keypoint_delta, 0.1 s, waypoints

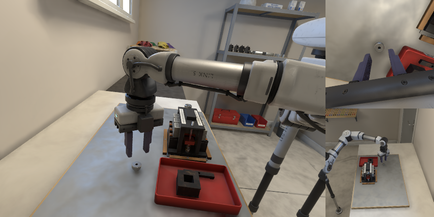R -38 274 369, 0 100 0, 87 0 50, 38. Base. Camera 364, 4 38 93, 99 -10 0

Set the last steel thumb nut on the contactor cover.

R500509500501500496497501503 B500500500
